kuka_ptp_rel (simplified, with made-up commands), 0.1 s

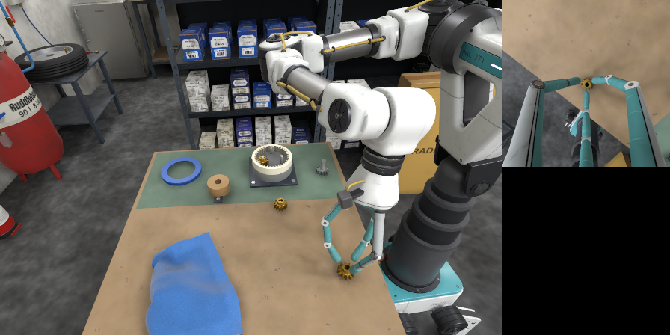R joints 90 3 -84 106 -106 88 10, 384 207 869, 16 20 -96, 4 -98 -20, 27, tips 0 -20 200, 17 10 199, -17 10 200. Torso joints 270. Base. Camera 579 491 1374, -5 -76 -65, -99 12 -6

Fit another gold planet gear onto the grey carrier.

PTP_REL {A1 -0.02, A2 -1.41, A3 -0.31, A4 -3.25, A5 1.99, A6 1.57, A7 -1.67}
GRIP(27.8)
